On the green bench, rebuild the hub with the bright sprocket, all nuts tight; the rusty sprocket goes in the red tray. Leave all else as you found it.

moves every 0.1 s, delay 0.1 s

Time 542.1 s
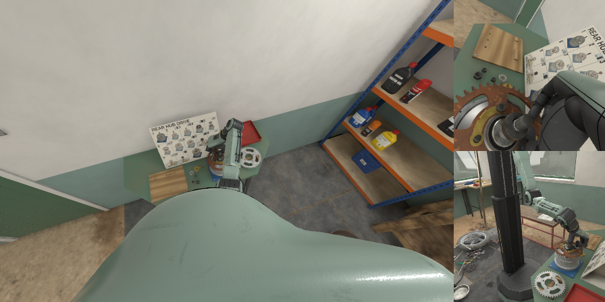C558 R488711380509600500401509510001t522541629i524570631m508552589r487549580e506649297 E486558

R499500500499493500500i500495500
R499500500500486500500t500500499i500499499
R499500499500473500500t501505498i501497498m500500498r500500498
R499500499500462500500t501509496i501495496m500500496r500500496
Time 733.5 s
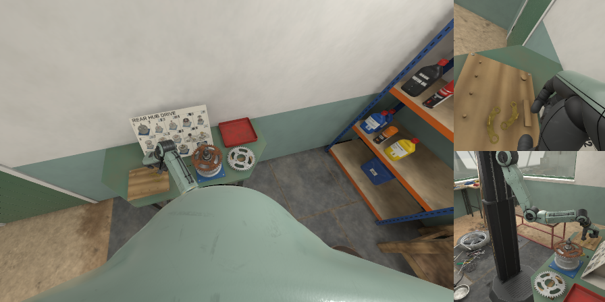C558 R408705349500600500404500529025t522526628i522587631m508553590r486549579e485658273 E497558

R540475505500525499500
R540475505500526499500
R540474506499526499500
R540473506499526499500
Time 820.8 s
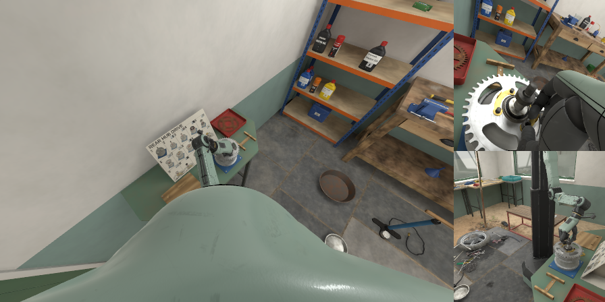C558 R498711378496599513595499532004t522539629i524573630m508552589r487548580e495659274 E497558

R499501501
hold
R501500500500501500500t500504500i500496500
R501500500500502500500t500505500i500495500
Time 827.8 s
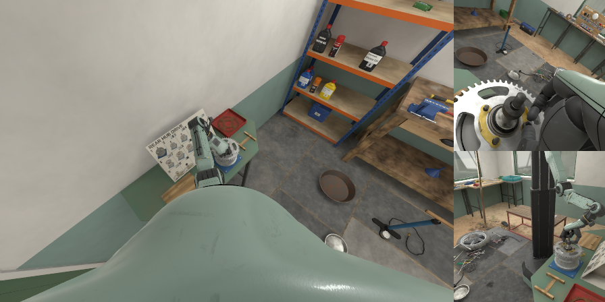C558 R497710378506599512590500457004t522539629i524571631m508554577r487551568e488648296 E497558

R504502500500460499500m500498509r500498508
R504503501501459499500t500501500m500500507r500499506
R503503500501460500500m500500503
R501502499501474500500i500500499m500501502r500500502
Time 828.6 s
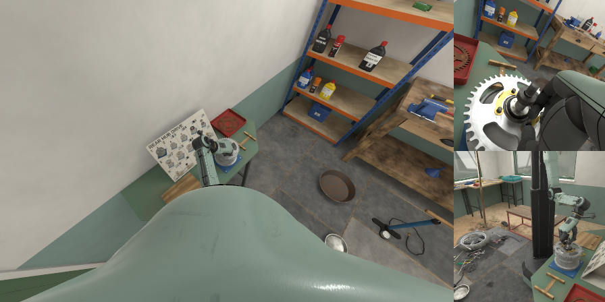C558 R498712378496599513594499533005t522540629i524574630m508553589r487548579e495659273 E497558

R501499500500501500500t500501500i500499500
Rt500504500i501495500
R500501500500501500500t500499500
R500501500500502500500t500499500i500495500
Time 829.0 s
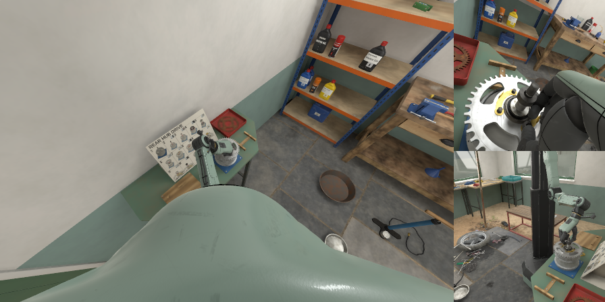C558 R498711379496599514595499532003t522540629i524571631m508553589r487548579e495659274 E497558

R500501500500503500500i500495500
R500500500500507500500i500495500
R499500499500513500500t500502499i500499499
R498501499500525500500t501505498i501498498m500500498r500500498
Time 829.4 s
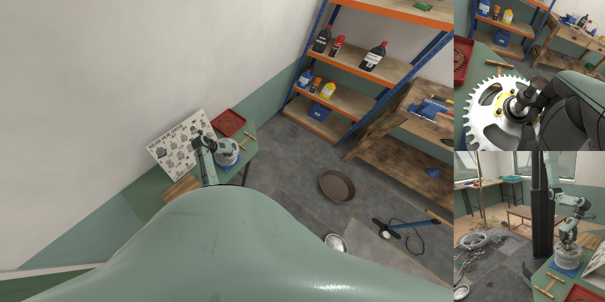C558 R498712379497599514597499523002t522539629i525567631m508553589r487548579e493658277 E497558

R496501500500536500500m500500496r500500497
R496500501499540500500t501505499i501495498r500500496
R497500501499539500500m500500496r500500497
R498500501499537500500t501505498i501493497m500500496r500501497
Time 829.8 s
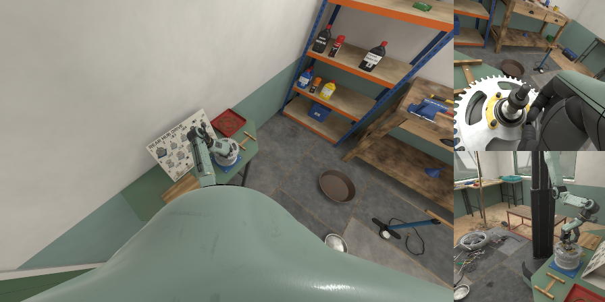C558 R498712378505599514596500471001t522541628i525568631m508553586r487548576e488649295 E497558

R498500502499535501500t501506498m500500496r500501497
R498500502500533501500i501492496m500500496r500501497
R499500502500526500500t500507497r500501497
R500500501499513500500t501508497i502491495m500501497
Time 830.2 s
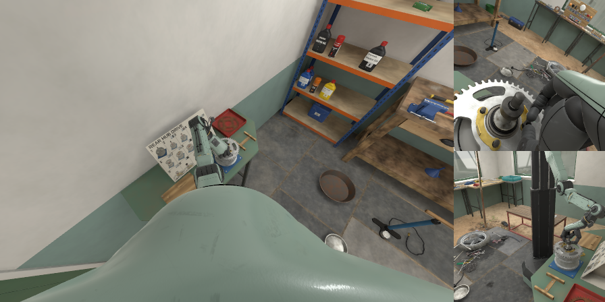C558 R497712378511599510569500428001t522541629i524568631m508553580r487549572e486637311 E497558

R501500501499504501500r500501498
hold
Rt501509496i501490494m500500498r500501498
R501500501t500505498i500494497m500500499r500500499
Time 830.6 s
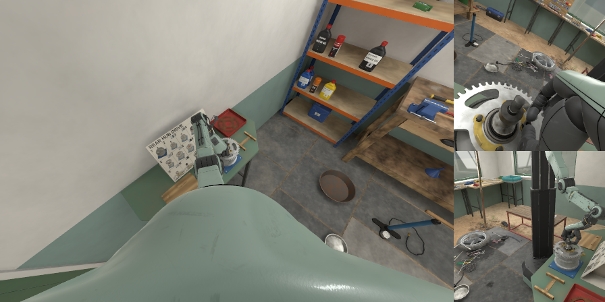C558 R497711378512599509564499423001t522541629i525568631m508554578r487551569e487635313 E497558

R500499501t500501500i500499500m500500501r500500501
R500498501500494500500t500499500i501501500
R501497500500481500500m500500501
R501498499500472500500t500498500i500501500
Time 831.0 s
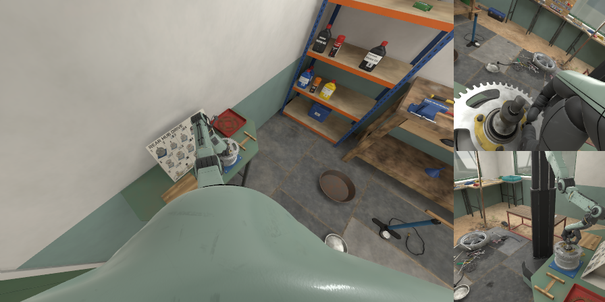C558 R497711378511599509570499428002t522541629i525569632m508554578r487551570e486639308 E497558

R502499498500467500500t500497500i499503500m500500502r500499502
R502500499501462500500t500498500i499505500m500499506r500498505
R502502499501460500500t500499500i499504499m500499508r500499506
R502503500501459500500t500501500m500500507r500499506
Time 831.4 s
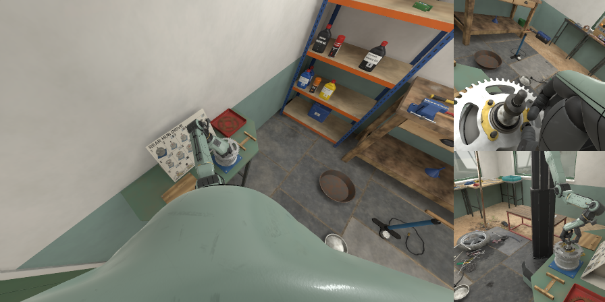C558 R497710378504599513596500474006t522538629i524573631m508553583r487549574e489652290 E497558

R502503501501458500500m500500505r500499504
R502503500501462499500r500499503
R502502500501477499500i500499500
hold
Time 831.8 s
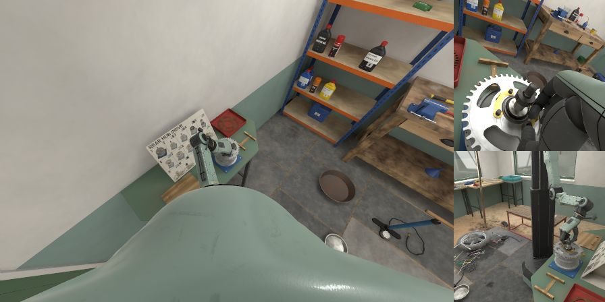C558 R498712378496599513595500530005t522539629i524574631m508553589r487548579e495659274 E497558

hold
Rm500500501
Rt500502500i500498500
R501500499500501500500t500505500i501495500
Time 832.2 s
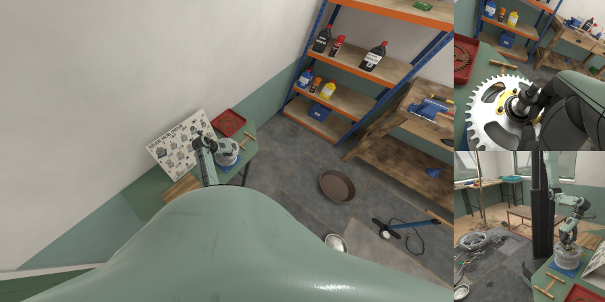C558 R498712379496599514595499532005t522539629i524573631m508552589r487548579e495659273 E497558

R501500499500502500500
R500500500t500499500i501495500
R500501501500503500500t500499499i500499500
R500501501500508500500t500503498i500497498m500500499r500501499
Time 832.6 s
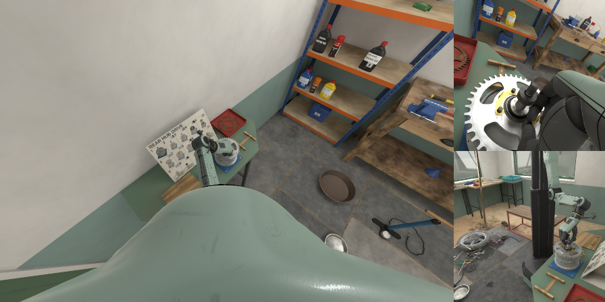C558 R498711379497599514595499530001t522541629i525569631m508552590r487548579e495659275 E497558

R499501500500515500500m500500497r500501497
R498500500500527501500t501505498i501497498m500499496
R497500499500537501500i501496498m500500496r500500497
R497501500499540500500t501505498i501495498m500500496r500500497
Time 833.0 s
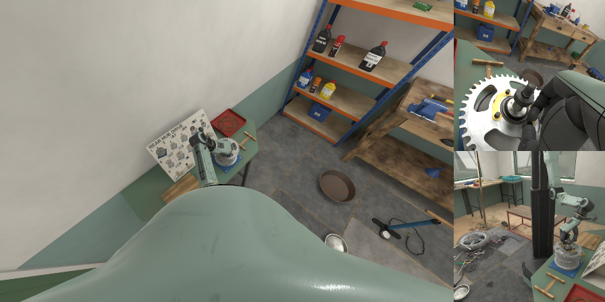C558 R498712379500599515600500499000t522541628i525569631m508552586r487549577e490654286 E497558

R496500501499539500500t501505498m500500497r500500497
R497500501499537500500t501506498i501494497m500500497r500501497
R498500501499535500500
R498500501499533501500t501507497i501492496m500501497r500501497
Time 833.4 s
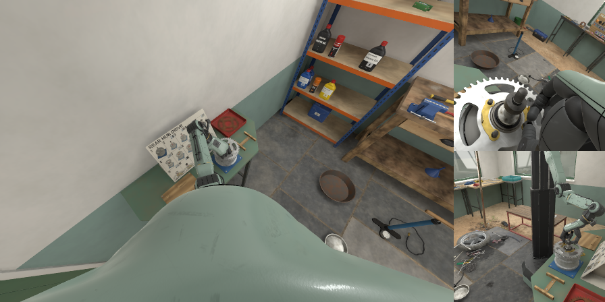C558 R497712378509599512583500444000t522542628i525569631m508552582r487550573e486641306 E497558

R498500500499523501500
R499500500499510501500t501508497i501491496m500501497r500501497
hold
Rt501509496i502490495m500501497r500501498
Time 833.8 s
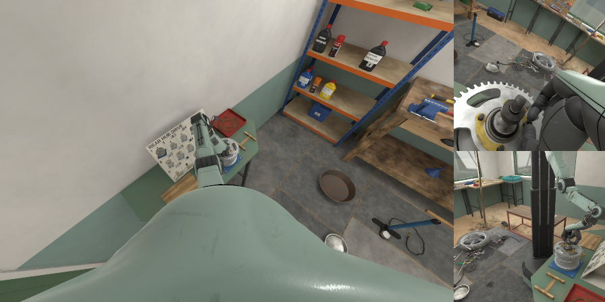C558 R497712378511599509564499423001t522542629i524569631m508554579r487551569e486635313 E497558

Ri502491495
R499500500t501504498i501496497m500500499
R499498500t499500500i499500500m500499502r500500501
R500498500500491500500t500499500i500501500
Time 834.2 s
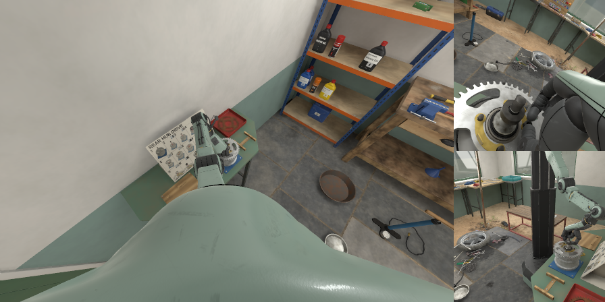C558 R497712378511599508564500423001t523541629i525569631m508554577r487551568e486635313 E497558

R501497500501478500500i500501500
R502498499501471499500t500498500i500501500
R503499498500466499500t500497500i500502500
R503500499500462500500i499504500m500500503r500498503
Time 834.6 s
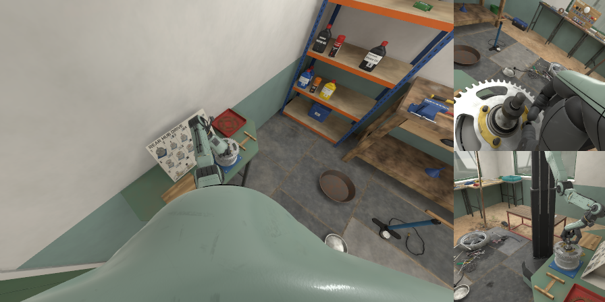C558 R497710379507599512586500449003t522540629i524570631m508553579r487551569e487646299 E497558

R503501500501460500500t500499500m500499506r500498506
R503502500501459500500m500500507r500499506
R503503500501458499500t500501500i500500499m500500507r500499506
R502503501501464499500r500499505
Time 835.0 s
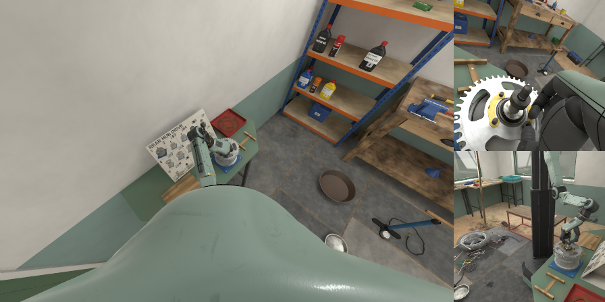C558 R498711378499599513600500508006t522538629i524574631m508553585r487549575e493657279 E497558

R501502500501481500500
Rm499500501
R500501501
Rm500500501
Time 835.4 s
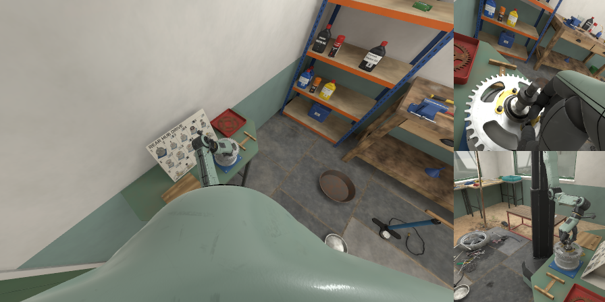C558 R498712378496599513595500532005t522539629i524574630m508553589r487548579e495659274 E497558

hold
hold
R500499499
hold
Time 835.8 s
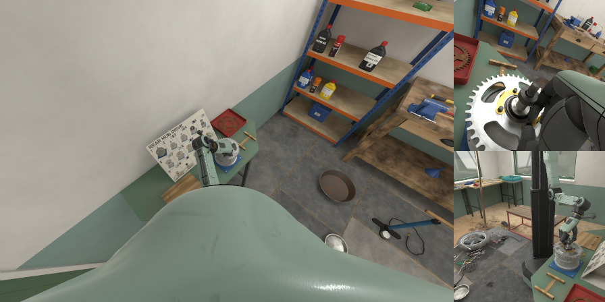C558 R498712379496599513595500532005t522539629i524574630m508553589r487548579e495659274 E497558

R500500500
hold
R500500500
Ri500499500
Rt500504500i501496500
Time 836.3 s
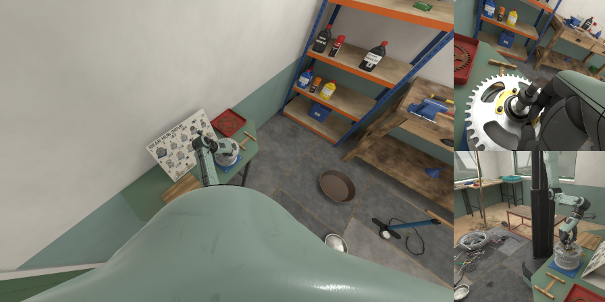C558 R498712378496599513595500532005t522539629i524574630m508553589r487548579e495659274 E497558

R500500500500501500500i501495500
Rt500501500i501495500
R500500500500502500500t500499499i500495500
R500500500500507500500t500499499i499500500
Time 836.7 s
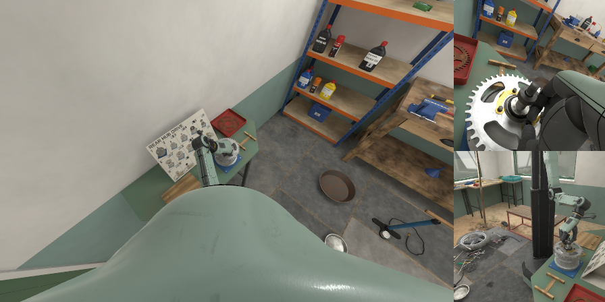C558 R498711378496599514595500530001t522541629i525568631m508553589r487548579e495659274 E497558

R500501499500512500500t500503498i500498498m500500499r500500499
R498501499500523500500t501507498i501495497m500500496r500500497
R497500500500535500500t501510496i501492496r500500496
R497500501499540500500m500500496
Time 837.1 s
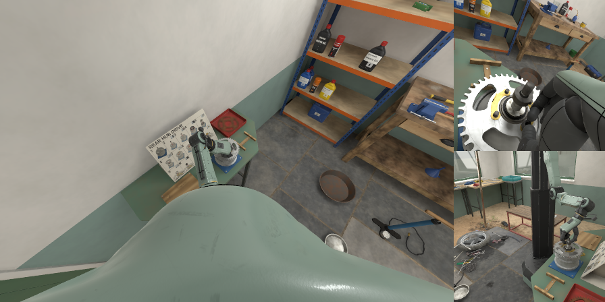C558 R498712378501599515600500496000t522541628i524568631m508553586r487549577e491655285 E497558

R497500501499540500500m500500496r500500497
R497500501499538500500m500500496r500500497
R498500501499535500500m500500496r500500497
R498500501500533501500m500500496r500501497
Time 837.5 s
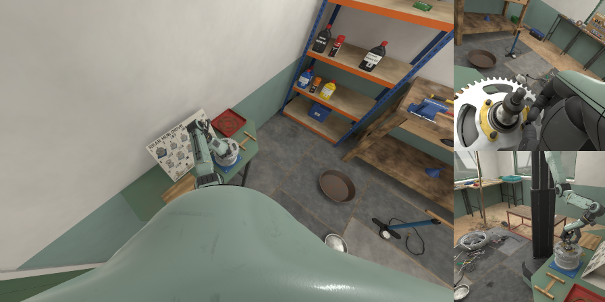C558 R497712378509599512581499442000t521541628i524568631m508553581r487549573e486643304 E497558

R498500501500528501500
R499500501499515501500i502491495m500500497r500501497
hold
R500500500t502509496m500501498r500501497
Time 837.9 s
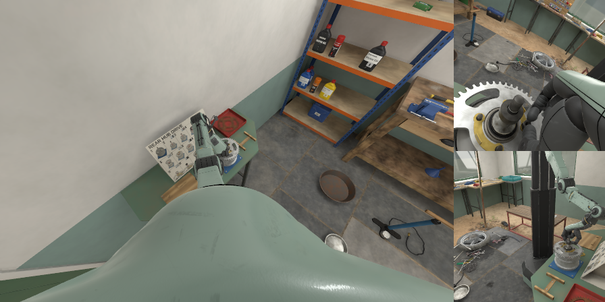C558 R496712378511599509564500423000t521541628i525568631m508553577r487550569e486635313 E497558

R501500500
R501500500500500500500
Rt501506498i501495498r500501500
R501498501t500501500i500499500r500500501
R501497501500495500500t500499500i500501500
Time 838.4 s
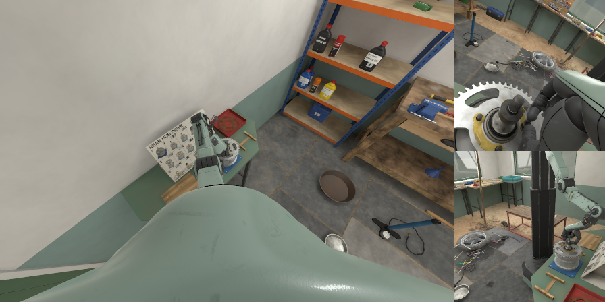C558 R497711378511599509564500423001t522541629i525568631m508554576r487551568e486635313 E497558

R501497500500483500500
R501498499500472500500t500498500i500501500
R502499499500466500500t500497500i499504500m500499505r500499504
R502500499501463500500t500498500i499504500m500500507r500499506
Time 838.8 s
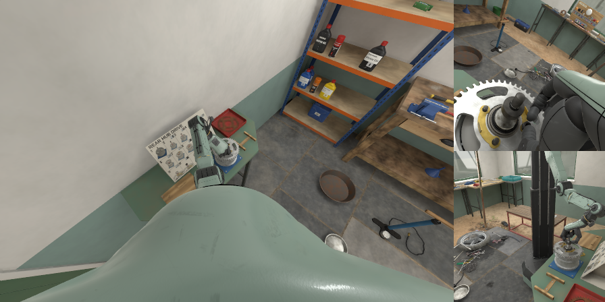C558 R497710378507599512588500452003t521539629i525570631m508553577r487550569e487645300 E497558

R502501499501461500500t501500500m500500507r500498508
R502502499501459499500m500500507r500499506
R502503500501458499500m500499506r500499505
R502504500501461500500
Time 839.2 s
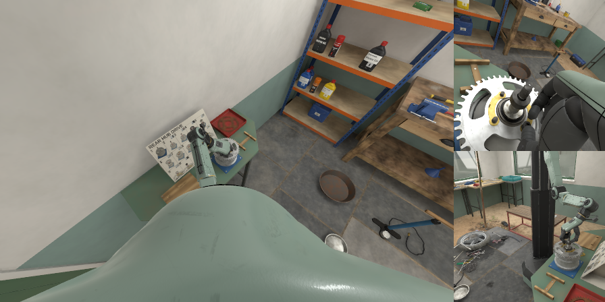C558 R497711378499599514599500511005t522539629i524573631m508553587r487548578e492657280 E497558

R501502500501476500500
R500501500501491500500
R500501501m499500501
hold
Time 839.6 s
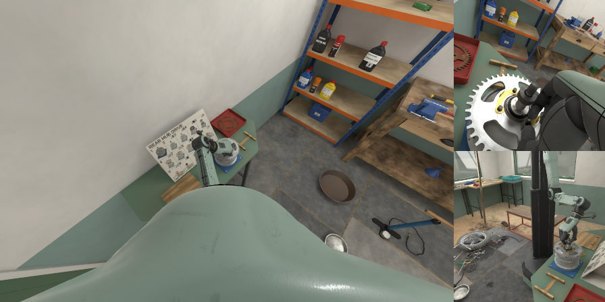C558 R498711378496599513594500533004t522539629i524573631m508552589r487548580e495659273 E497558

Rm500500501
hold
R501500500500501500500t500503500i501496500
Rt500505500i501495500
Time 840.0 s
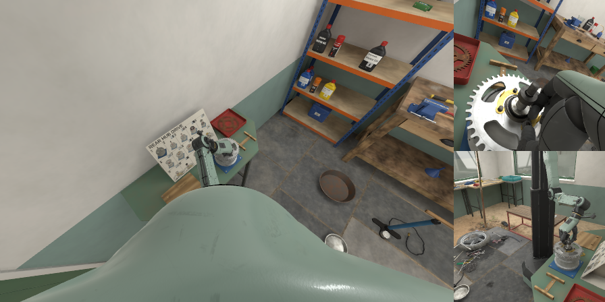C558 R498712379496599514595500532003t522540629i524573631m508552590r487548580e495659274 E497558

R500500500500502500500i501495500
Rt500499500i500495500
R500500500500505500500t500500499i500499499
R500501500500510500500t500503498i500496498m500500499r500500499
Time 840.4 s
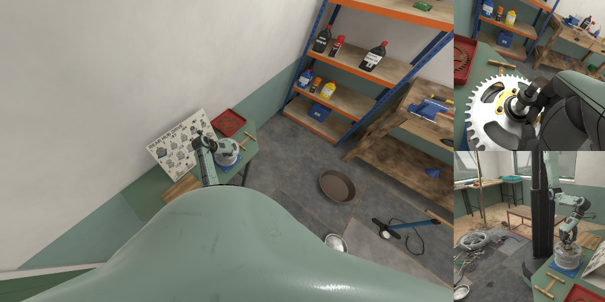C558 R498711378496599514596500528001t522540629i525568631m508552590r487548580e494659275 E497558

R499501500500520500500t501508496i501494496m500499496r500500497
R498500500499532500500t501510496i501492496r500500496
R497500500499539500500m500500496r500500496
R497500500499540500500m500500496r500500497
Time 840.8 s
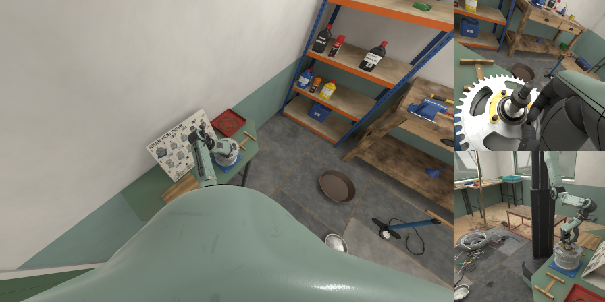C558 R498711378502599514599500485000t521541629i524568631m508552586r487548575e490653288 E497558

R497500501499539500500i502491495m500500496r500500497
R497500501499536500500m500500496r500501497
R498500501500533500500
R498500501500530500500m500500496r500501497
